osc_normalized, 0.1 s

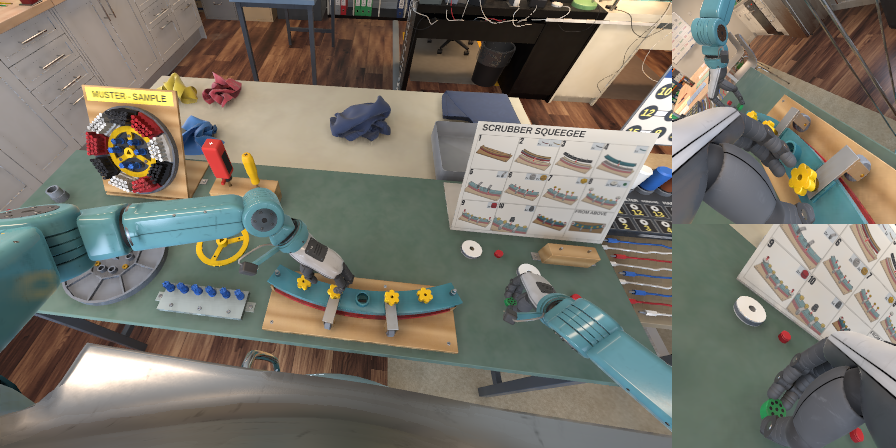R 378 -370 44, 4 -1 -100, 97 -24 4, 15, tips 14 31 124, 24 61 125, 6 62 125. L 332 64 122, 0 -3 -100, 14 99 -3, 38, tips 15 -20 124, 23 -73 125, 7 -73 125. Base. Camera 97 9 682, 57 8 -82, 14 -99 0

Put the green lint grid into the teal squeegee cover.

[-0.009, 0.062, 0.119, 0.000, -0.001, 0.021, 0.99, 0.003, 0.017, -0.010, -0.001, -0.014, -0.005, 0.000, -0.013, -0.007, 0.000, 0.090, 0.009, 0.001, -0.001, 0.186, 0.21, 0.000, 0.000, 0.000, 0.000, 0.000, 0.000, 0.000, 0.000, 0.000, 0.000, 0.000, 0.000]
